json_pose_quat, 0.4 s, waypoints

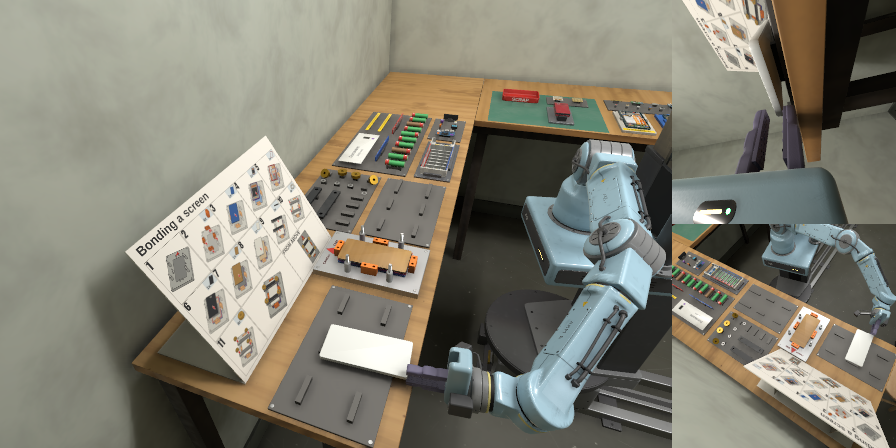R 533 626 8, 100 -9 -5, -5 2 -100, 17. Base. Camera 582 1012 619, 15 -79 -60, -99 -17 -3
{"arm": {"position": [0.533, 0.626, 0.008], "rotation": [0.469, -0.485, 0.536, -0.506], "gripper": 0.017}, "base": [0.000, 0.000, 0.000]}

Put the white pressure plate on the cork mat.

{"arm": {"position": [0.548, 0.625, 0.009], "rotation": [0.463, -0.488, 0.540, -0.507]}, "base": [0.000, 0.000, -0.001]}
